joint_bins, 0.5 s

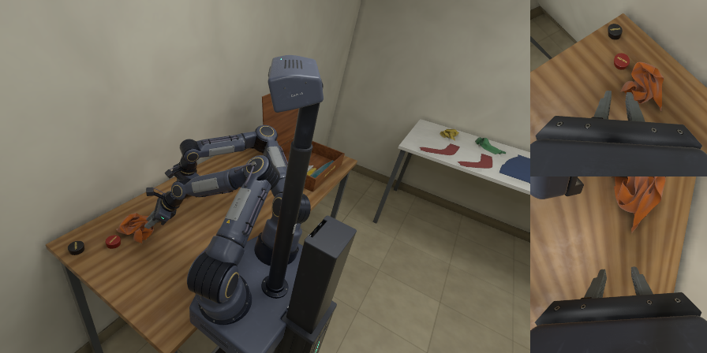R joints 27 60 70 96 -81 81 -29, 524 -111 173, 21 1 -98, 98 1 21, 45. L joints -79 79 -72 108 -138 -26 41, 505 79 141, 52 34 -78, 65 -75 10, 26. Torso joints 591. Base. Camera -321 626 1006, 44 -71 -55, -81 -58 11

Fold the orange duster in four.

128 128 128 128 128 128 128 104 120 148 149 141 122 182 101 60 128 128 128 128
